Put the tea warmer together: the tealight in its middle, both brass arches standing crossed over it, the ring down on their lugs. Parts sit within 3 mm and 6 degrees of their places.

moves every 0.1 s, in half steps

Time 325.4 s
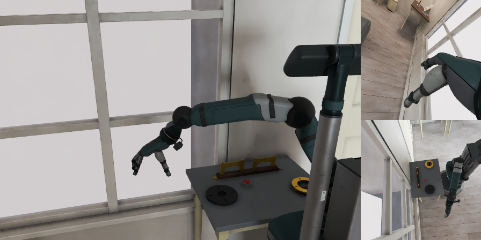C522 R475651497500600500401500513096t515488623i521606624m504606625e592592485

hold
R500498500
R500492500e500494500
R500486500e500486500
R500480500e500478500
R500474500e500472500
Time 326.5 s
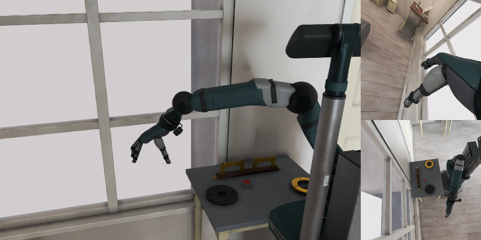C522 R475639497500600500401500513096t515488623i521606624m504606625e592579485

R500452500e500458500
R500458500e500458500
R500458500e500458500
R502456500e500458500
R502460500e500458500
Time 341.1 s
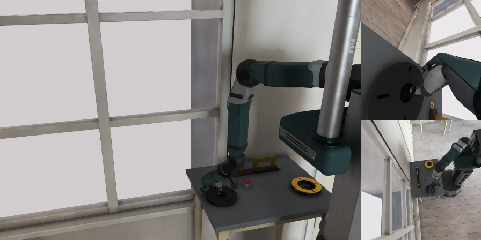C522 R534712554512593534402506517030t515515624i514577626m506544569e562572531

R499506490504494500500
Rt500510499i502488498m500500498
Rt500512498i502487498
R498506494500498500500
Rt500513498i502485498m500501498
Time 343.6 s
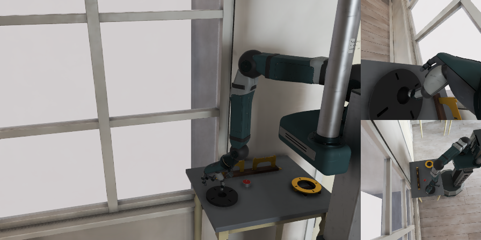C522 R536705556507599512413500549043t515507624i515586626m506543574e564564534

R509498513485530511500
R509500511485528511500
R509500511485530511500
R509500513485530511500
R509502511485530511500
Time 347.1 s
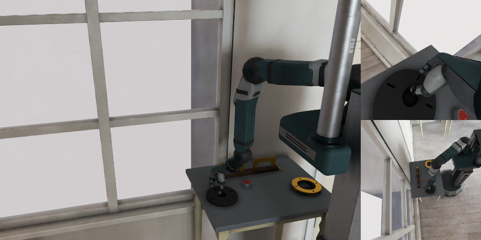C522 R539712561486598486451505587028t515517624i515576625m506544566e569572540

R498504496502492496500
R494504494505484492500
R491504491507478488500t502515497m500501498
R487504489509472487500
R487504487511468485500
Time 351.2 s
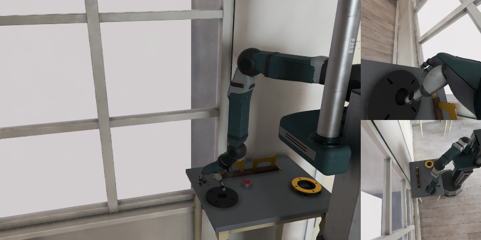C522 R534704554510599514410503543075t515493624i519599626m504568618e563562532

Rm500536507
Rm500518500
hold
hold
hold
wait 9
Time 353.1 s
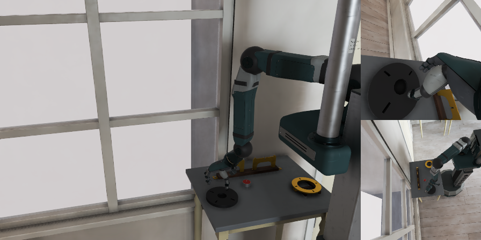C522 R542703558508599509417502555068t515506625i521588625m504590625e566562536

R579496540493534508500m500495500
R587498543493536508500t500504500i500497500m500501500
R591500543496536506500t500501500i500499500m501500500
R591502543496536506500m500499500
R587504543496534506500t500499500i500501500m500498500
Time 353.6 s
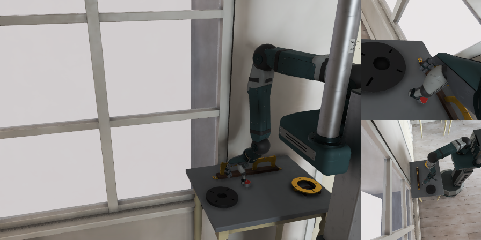C522 R563703567504600502437501578064t515508624i521586625m504588625e580562549

R577510538498532506500
R564516531498528506500
R541520519500518504500
R519520510
R508514505
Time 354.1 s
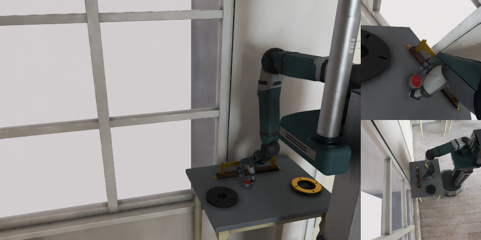C522 R576707573499600500454500589064t515508624i521587625m504587625e590566555

hold
hold
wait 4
R500506500t500512500i500488500m500488500
R500514500
R500518500t500511500i500488500m500488500
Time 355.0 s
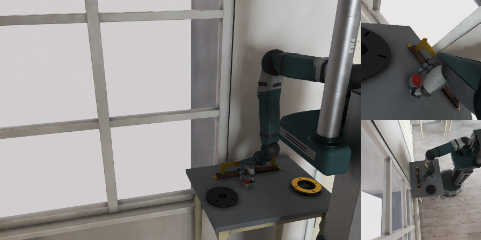C522 R576709574500600500454500589047t515516625i521578625m504578626e590568555

R500516500t500510500i500495500
R500510500t500502500i500495500m500495500
Rt500503500i500495500m500495500
Ri500499500m500499500
Rt500506498i500499499m500500499
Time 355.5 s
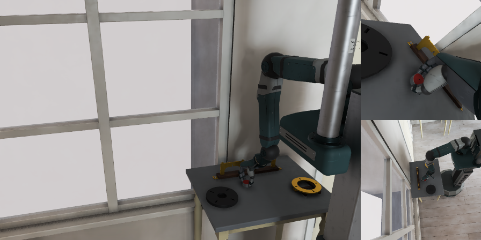C522 R576711574500600500454500589034t515521625i521570625m504571626e590571555

Rt501510498i500497499m500499499
Rt501510498i500495499m500497499
Rt500507499m500496499
Rt500505499
Ri500496499
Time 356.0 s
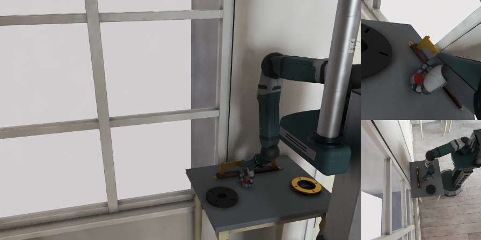C522 R576711574500600500454500589032t515524624i521571625m504571625e590571555

hold
R500498500
R500492500
R498482498
R487472489500494498500
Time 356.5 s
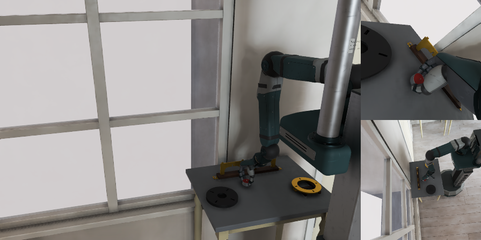C522 R576710573500600500454500589032t515523624i521570625m504571625e590569555

R472464478500488498500
R453466462500484500500
R438472449500480500500
R428480442500476500500
R425488438498476500500
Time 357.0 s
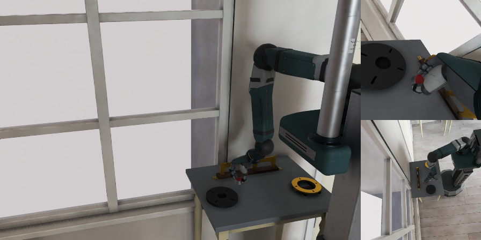C522 R563702563500600501440500580031t515524624i521568624m504571625e579561548

R424498440498476502500
R428506440500476502500t500508499m500496499
R438514449500480500500
R451520460500484500500
R472522476m501495499
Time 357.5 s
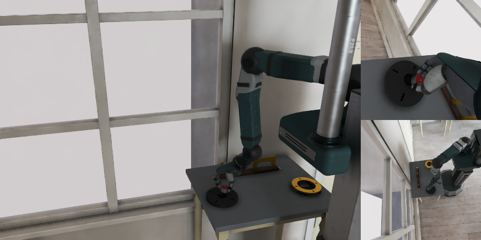C522 R546704550500600500425500566030t516525624i521568624m504572625e566563537

R489520489t500505499
R496512496500500500500
R498504498
R498500500500500500500
R500498500
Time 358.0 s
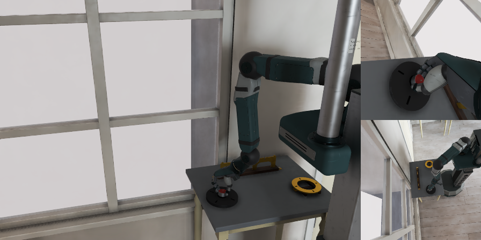C522 R544707548500600500424500565030t516524624i521568624m504572625e565566535

hold
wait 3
R498502500
R496504498
R496508498500498500500
R498510500
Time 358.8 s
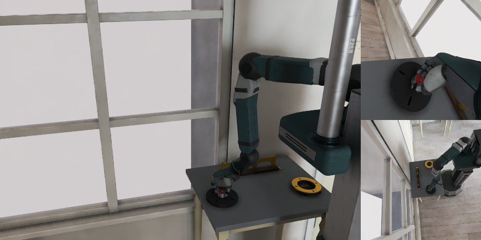C522 R544708548500600500424500565030t516524624i521568624m504572625e565567535

R500512500
R500510500
R500506500
R500502500
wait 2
Rt500503499i499500500m500498499
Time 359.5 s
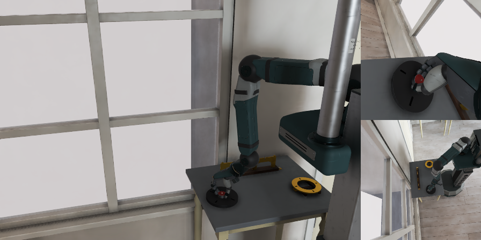C522 R544710548500600500424500565031t516524624i521568624m504572625e565569535

R500498500t499500500i499500500m500499500
Rt500498500i500502500m500502500
R500494500t500496500i501504500m500504500
R500488500t500492500i501508501m500507500
R504478502500502500500m500505500
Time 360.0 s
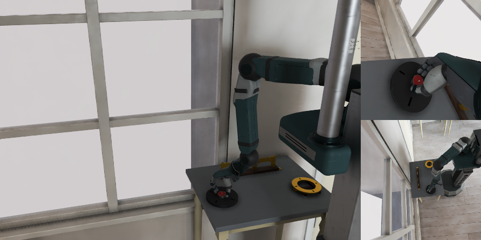C522 R544708548500600500424500565040t516520624i522573625m504576625e565567535

R515464513500506500500
R526452528500510500500i499502500
R545450546500516500500
R558454561500522500500
R567462571500524498500
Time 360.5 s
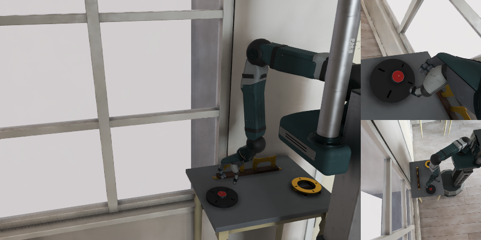C522 R554696559500600500434500575048t515515624i521578625m504579626e572556541

R571468574500522498500
R573472574502522498500
R572476576502522498500
R574480578502522498500
R574482578500522498500
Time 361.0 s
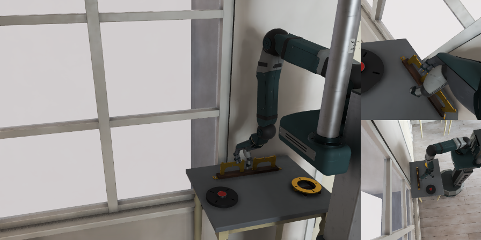C522 R573689579501600501451500587048t515515624i521578625m504579626e589549552

R574488576500522498500
R576490576500522498500
R576496576500524500500
R575502574500524500500
R565514565500520500500
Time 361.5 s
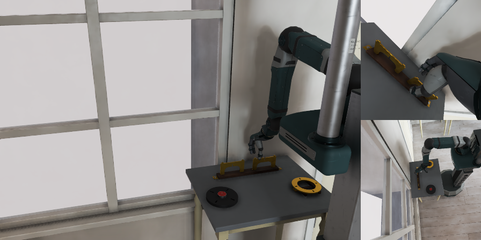C522 R592688598502600500470501596048t515515624i521578625m504579626e605548559

R552522552502516500500
R532524531
R515522511
R504514502
hold
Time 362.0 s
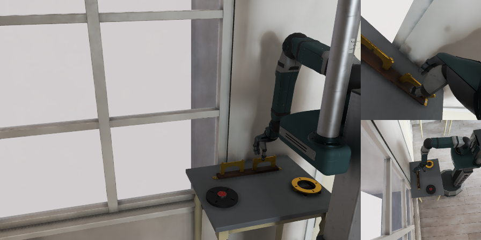C522 R597693604501600500475500597048t515515624i521578625m504579626e611554562

hold
R502500498
hold
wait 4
R500506500t500506500i500495500m500495500
R500514500
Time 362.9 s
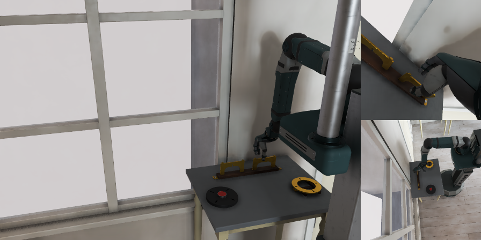C522 R597694604502600501475500597046t515516624i521577625m504578626e611554562

R500524500i500495500m500495500
R500526502t500504500i500495500m500495500
R500522502500502502500t500504500i500495500m500495500
R500518500t500504500i500495500m500495500
R500510500500500500500t499504500i500495500m500495500
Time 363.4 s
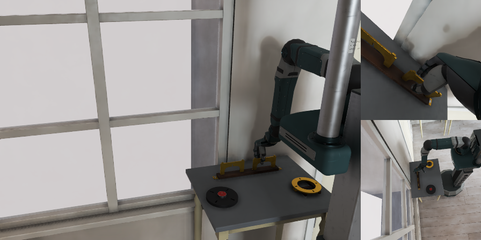C522 R597700604501600500476500597030t516523624i521568625m504569626e611560562

Rt499504500i500495500m500495500
Rt500504500i500495500m500495500
Rt500505500i500495500m500494500
Rt500505500i500495500m500494500
Rt500505500i500495500m500494500
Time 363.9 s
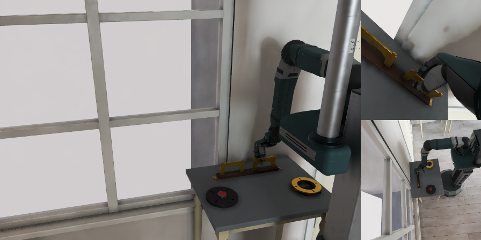C522 R597700604501600500476500597016t515530625i521561625m504561626e611560562

Rt500505500i500495500m500494500
Rt500505500i500495500m500494500
Rt500505500i500494500m500494500
Rt500505500i500494500
Rt500505500m500499500
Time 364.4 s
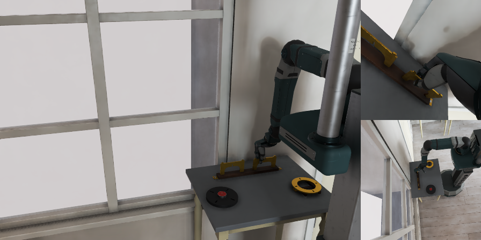C522 R597700604501600500476500597002t515536625i521553626m504553626e611560562

Rt501514495i500491496m500495497
Rt503529486i499482490m500490493
Rt505538477i498475484m501485491
Rt505537479i498475486m501486492
Rt506537479m502485492
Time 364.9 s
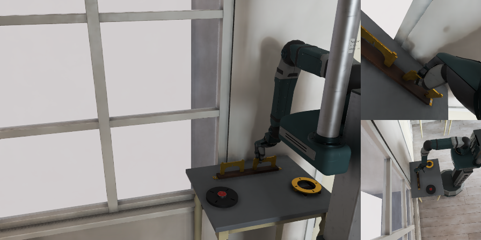C522 R597700604501600500476500597000t515539624i520551625m504552625e611560562

R500498500
R500490500
R498480498
R494470494500498500500
R487462485500496500500
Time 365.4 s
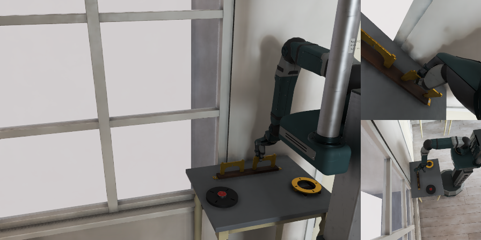C522 R597697604501600500475500597000t515539624i521551625m505552625e610557562

R470462468500488498500
R452466450502480496500
R439474437502476496500
R433480429502476498500
R431486427500476498500
